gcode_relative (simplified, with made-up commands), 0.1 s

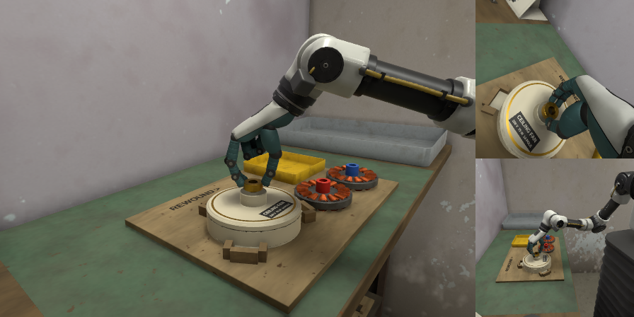R 428 -348 106, -1 -1 -100, 99 17 -1, 26, tips 13 28 124, 23 70 125, 6 69 126, -10 42 56, -22 41 51. Base. Camera 230 122 295, 42 -86 -29, -90 -43 -3

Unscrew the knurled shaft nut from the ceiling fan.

G91 G1 X-0.5 Y0.5 Z-0.1 A0.3 B0.0 C9.9 S11.2
M100 (thumb) 0.4 3.0 -1.1
M100 (index) -1.0 -1.4 -0.2
M100 (middle) 0.1 -1.0 -1.0
